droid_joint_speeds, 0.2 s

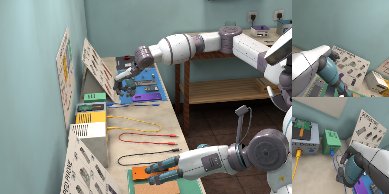R joints 138 64 -107 90 67 -61 57, 858 -494 81, -3 2 -100, 92 -39 -3, 5, tips 24 40 134, 26 76 135, 9 54 93. L joints 22 60 57 142 76 -80 88, 530 411 322, 52 -63 -57, -77 -64 0, 119, tips 21 14 152, 30 -130 154, 6 -130 154. Torso joints 284. Base. Camera 466 1207 891, 15 -89 -42, -99 -15 -3

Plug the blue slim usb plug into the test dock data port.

[-0.11, 0.21, 0.16, -0.09, 0.67, 0.49, -1.50, 0.95, 0.000, 0.000, 0.000, 0.000, 0.000, 0.000, 0.000, 0.000, 0.000, 0.00, 0.00, 0.00, 0.00, 0.00, 0.00, 0.00, 0.00, 0.000, 0.000, 0.000, 0.000, 0.000, 0.000, 0.000, 0.000, 0.000, -0.001, 0.000, 0.000, 0.00]
